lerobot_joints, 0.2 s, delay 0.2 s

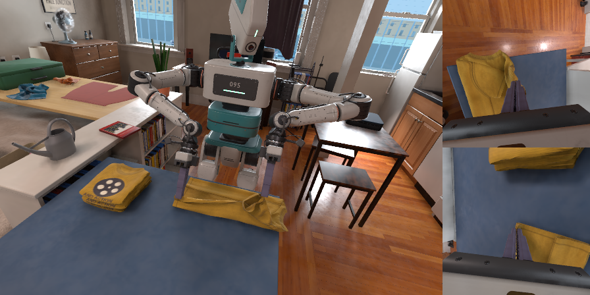R joints 93 26 -113 103 55 -65 -1, 551 -90 850, 50 1 -86, -86 -2 -51, 3. L joints 100 53 -107 121 61 -70 -15, 515 217 929, 50 1 -86, 86 1 50, 2. Torso joints 350. Base. Camera 1121 174 1442, -84 -18 -51, -26 96 9
{"right_j1.pos": 93.1, "right_j2.pos": 25.8, "right_j3.pos": -112.6, "right_j4.pos": 102.6, "right_j5.pos": 55.3, "right_j6.pos": -64.5, "right_j7.pos": -1.2, "right_grip.pos": 3, "left_j1.pos": 100.2, "left_j2.pos": 53.0, "left_j3.pos": -106.5, "left_j4.pos": 120.6, "left_j5.pos": 61.3, "left_j6.pos": -70.1, "left_j7.pos": -14.7, "left_grip.pos": 1, "t1.pos": 350.5, "forward.pos": 0.0, "left.pos": 0.0, "turn_left.pos": 0.0}

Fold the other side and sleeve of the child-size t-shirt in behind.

{"right_j1.pos": 93.5, "right_j2.pos": 23.6, "right_j3.pos": -109.8, "right_j4.pos": 92.9, "right_j5.pos": 69.3, "right_j6.pos": -64.4, "right_j7.pos": -13.8, "right_grip.pos": 1, "left_j1.pos": 100.9, "left_j2.pos": 46.5, "left_j3.pos": -103.7, "left_j4.pos": 104.8, "left_j5.pos": 75.6, "left_j6.pos": -71.1, "left_j7.pos": -27.4, "left_grip.pos": 0, "t1.pos": 350.5, "forward.pos": 0.1, "left.pos": 0.0, "turn_left.pos": 0.0}
